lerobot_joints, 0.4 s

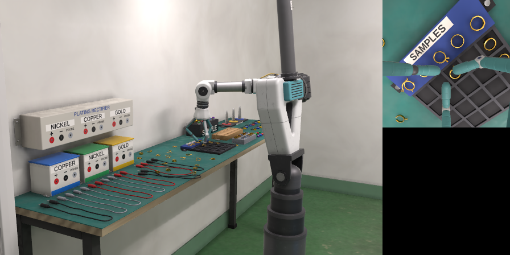R joints 89 59 -85 88 -99 85 7, 601 -333 8, 8 -5 -100, -92 -38 -6, 25, tips 0 -18 166, 16 9 167, -18 10 168. Torso joints 262. Base. Camera -594 1527 542, 55 -81 -19, -83 -56 0
{"j1.pos": 88.7, "j2.pos": 58.8, "j3.pos": -85.0, "j4.pos": 87.6, "j5.pos": -99.0, "j6.pos": 85.1, "j7.pos": 6.5, "grip.pos": 14, "thumb_x.pos": 0.0, "thumb_y.pos": -17.6, "thumb_z.pos": 166.5, "index_x.pos": 16.0, "index_y.pos": 9.0, "index_z.pos": 167.2, "middle_x.pos": -17.8, "middle_y.pos": 10.0, "middle_z.pos": 167.5, "t1.pos": 262.2, "forward.pos": 0.0, "left.pos": 0.0, "turn_left.pos": 0.0}

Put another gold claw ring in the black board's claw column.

{"j1.pos": 88.0, "j2.pos": 43.8, "j3.pos": -81.7, "j4.pos": 63.9, "j5.pos": -93.5, "j6.pos": 84.8, "j7.pos": 10.3, "grip.pos": 15, "thumb_x.pos": 0.0, "thumb_y.pos": -19.0, "thumb_z.pos": 167.4, "index_x.pos": 16.6, "index_y.pos": 9.5, "index_z.pos": 167.1, "middle_x.pos": -16.8, "middle_y.pos": 9.9, "middle_z.pos": 167.5, "t1.pos": 262.1, "forward.pos": -0.1, "left.pos": -0.1, "turn_left.pos": 0.0}
